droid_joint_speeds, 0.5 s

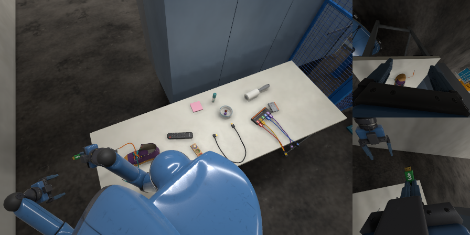R joints -15 20 144 0 -111 -46, 525 -102 359, 77 20 -61, 60 -56 58, 6. L joints -1 35 85 31 -110 -109, 629 94 179, 8 -48 -87, 81 -47 34, 94. Torso joints 712. Base. Camera -38 -107 1250, 30 -39 -87, -84 -55 -4

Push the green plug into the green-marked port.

[0.00, 0.00, 0.00, 0.00, 0.00, 0.00, 1.00, 0.00, 0.00, 0.01, 0.00, 0.00, 0.00, 0.00, 0.000, -0.024, -0.033, -0.106]
